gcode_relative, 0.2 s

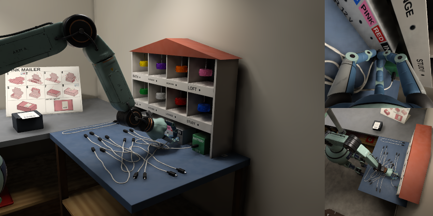R 712 -85 44, 88 1 -47, 25 -87 44, 8, tips 0 -16 146, 4 2 142, -13 11 146. Base. Camera -17 -975 454, 58 78 -24, 80 -59 1

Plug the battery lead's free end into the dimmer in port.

G91 G1 X-12.6 Y-0.9 Z0.6 A0.1 B-2.6 C0.5 S11.8
